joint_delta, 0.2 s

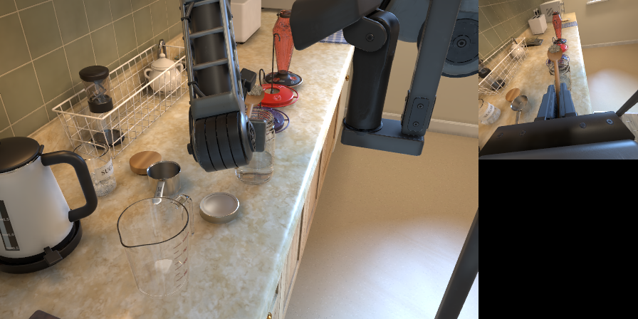R joints 2 112 -123 127 107 -115 15, 632 81 241, 17 -90 -41, -98 -18 0, 11. Torso joints 457. Camera 419 725 621, 27 -79 -55, -95 -32 -1

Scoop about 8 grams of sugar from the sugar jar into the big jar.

R503500502502498503498489
